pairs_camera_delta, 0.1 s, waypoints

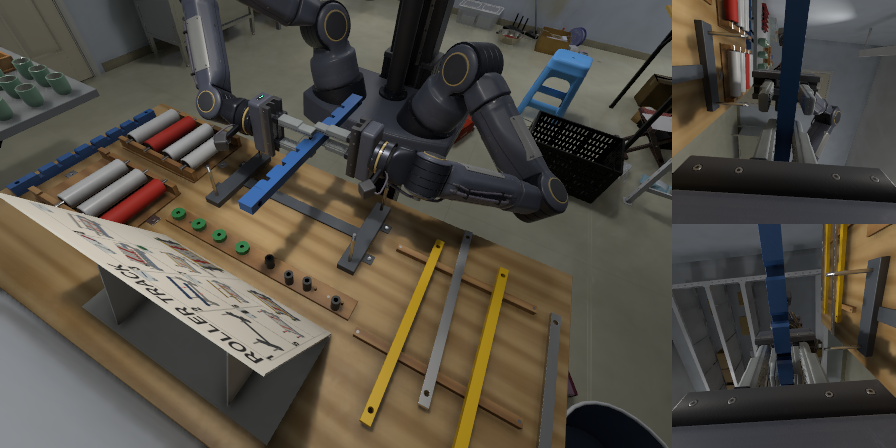R -53 -160 600, 88 41 -25, -7 62 78, 37. L -30 -180 618, -88 -41 25, 7 -63 -78, 18. Camera 1372, 7 -63 -77

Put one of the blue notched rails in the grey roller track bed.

R: position x=+4 y=+2 z=-1 | L: position x=+0 y=-1 z=+0 rotation rx=-0.4 ry=+0.2 rz=-0.1 grip=-18
